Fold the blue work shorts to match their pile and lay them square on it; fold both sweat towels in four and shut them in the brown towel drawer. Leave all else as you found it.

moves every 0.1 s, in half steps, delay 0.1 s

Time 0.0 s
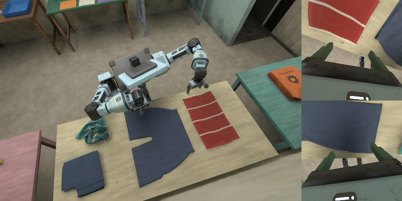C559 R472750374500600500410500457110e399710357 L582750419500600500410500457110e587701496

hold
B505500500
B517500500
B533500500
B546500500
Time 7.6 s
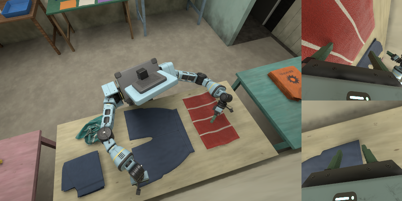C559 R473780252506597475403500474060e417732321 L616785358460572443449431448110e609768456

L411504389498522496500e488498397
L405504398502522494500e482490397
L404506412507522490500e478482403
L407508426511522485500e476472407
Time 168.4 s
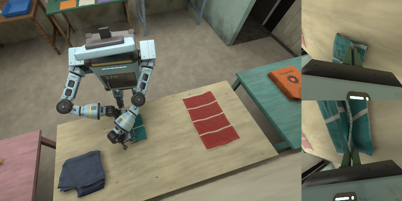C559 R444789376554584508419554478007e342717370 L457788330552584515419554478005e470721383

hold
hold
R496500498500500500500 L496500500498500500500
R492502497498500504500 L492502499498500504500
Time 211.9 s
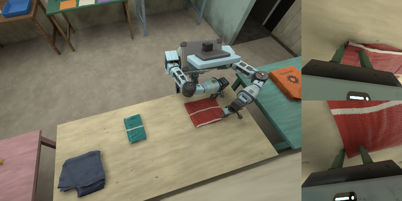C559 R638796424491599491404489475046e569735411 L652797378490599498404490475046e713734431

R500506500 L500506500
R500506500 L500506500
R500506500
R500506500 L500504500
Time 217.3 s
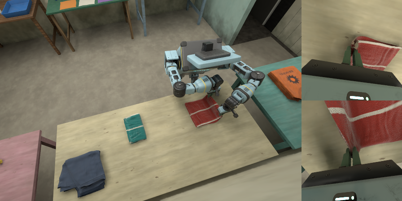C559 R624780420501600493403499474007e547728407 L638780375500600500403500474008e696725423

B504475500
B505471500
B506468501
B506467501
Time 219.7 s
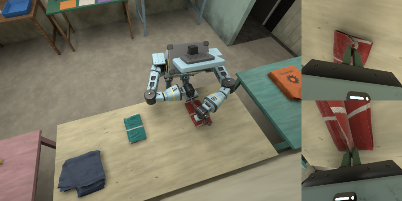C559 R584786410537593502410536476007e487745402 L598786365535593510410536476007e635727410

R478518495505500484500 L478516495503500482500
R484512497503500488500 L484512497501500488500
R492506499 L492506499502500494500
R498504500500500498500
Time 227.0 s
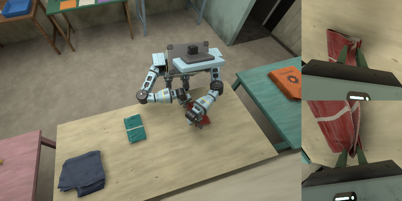C559 R575790408542591504412541477029e476750406 L590790362540591510412542477026e622732410

R474504494497500516500 L473506492497500514500e496496502
R465504490495500518500e496476500 L467506490495500518500
R461504488493500520503e496474500 L461502488495500520500
R463502490493500520504e498476500 L461502490495500522503
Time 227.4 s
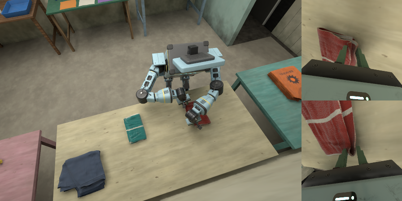C559 R568791406529596501407529475032e476745406 L583791360529596507408530476029e621732410

R472502494495500520500 L470504494495500520500
R480500495495500518503 L480500499495500518503
R488492501497500514500 L488494503497500514500
R492482502497500512500 L494482504497500512500
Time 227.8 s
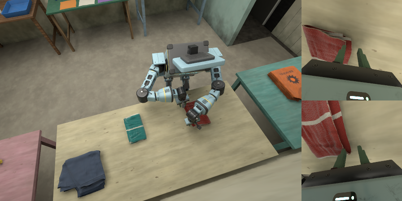C559 R563791406517599497405515474036e478741405 L578791360516599504405516475035e625731410

R494472502497500510500 L494472506497500510500
R496462504499500510505 L494462506497500510505
R496452504499500508500 L495454508499500508500
R496446504499500508500 L497446508499500508500
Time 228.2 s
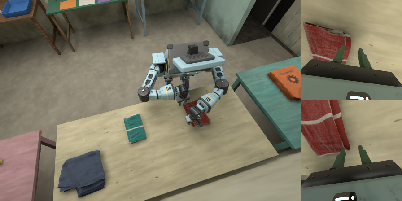C559 R562783406510599495404508474041e481735404 L577783361508600502404508475040e630727410

R496442502499500508500 L494442506499500508500
R496442502499500508504 L494442506499500508504
R496448502499500508500 L496448506499500508500
R498458502498500506500e512464503 L498460506
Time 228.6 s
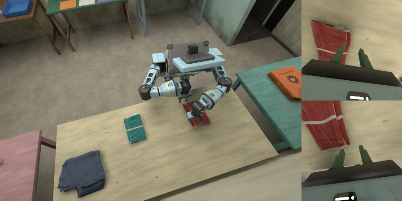C559 R561770407504600494403502474045e484727404 L575770362502600500403502474044e634722411

R500472500498500504500 L498472504500500504500e502482504
R498482500 L498484502
L500490500
L500500500
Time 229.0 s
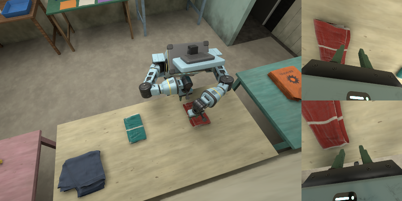C559 R561766407502600493403500474045e485723405 L575766363500600500403500474044e634719411

hold
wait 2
B497498501
B493495502
B488491502
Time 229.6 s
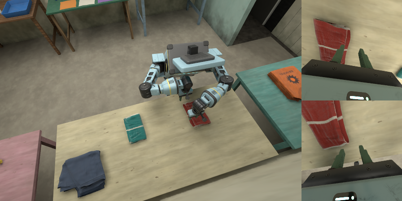C559 R560766408502600493404500474045e484723406 L575766364500600500403500474044e633719413

B483487503
B478484504
B474481506
B470477507
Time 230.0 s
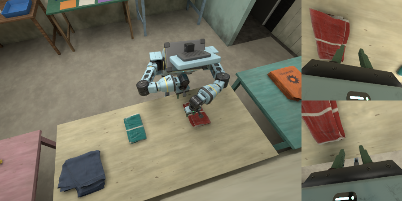C559 R554766416502600493404500473045e478723413 L569766373500600500404500473044e627719422

B466474507
B462472507
B459470508
B457468510
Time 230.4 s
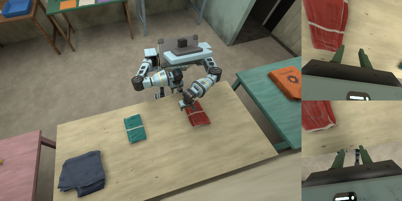C559 R543766431502600493405500470045e467723426 L559766388500600500404500471044e615719438

B454466510
B452464510
B450462510
B449461511
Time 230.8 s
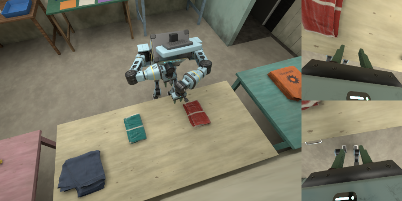C559 R528766450502600493405500467045e452723442 L545766407500600500405500468044e600719459

B448461511
B448461511
B448461511
B448461511
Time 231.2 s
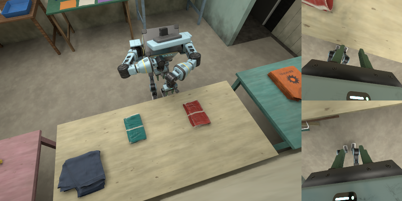C559 R511766469503600493407500464045e435723459 L530766427500600500406500465044e583719481

B449461511
B450463510
B452464510
B455466510
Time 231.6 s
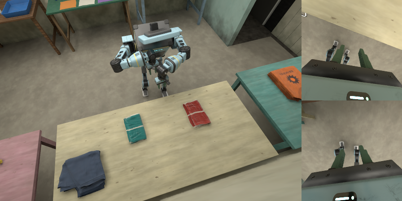C559 R494766488503600493408500461045e418723475 L514766446500600500408500462044e565719502

B457468509
B460470508
B463473508
B467476507
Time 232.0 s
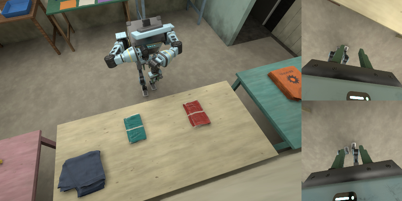C559 R479766502503600493409500459045e405723488 L501766461500600500409500459044e551719518

B471478506
B476481505
B480485504
B484489503
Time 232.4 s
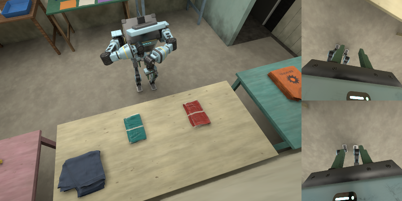C559 R471766510503600493409500458045e397723494 L493766470500600500409501458044e543719526

B489492503
B494495502
hold
hold
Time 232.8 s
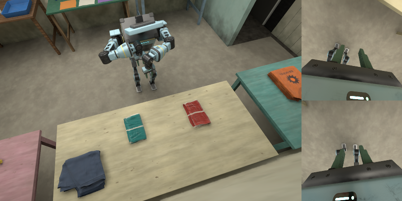C559 R468766514503600494410500457045e393723497 L490766473500600500410501457044e539719531

hold
hold
hold
hold
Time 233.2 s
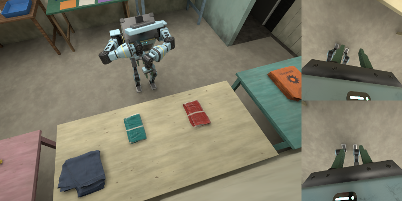C559 R468766513503600494410500457045e393723497 L490766473500600500410500457044e539719531

hold
R500500498500502500500 L504502500500502498500
R498500494500504500500 L510504501498504498500
R493502486500508500500 L520508501498508496500
R491502481500512498500 L528510502498510492500
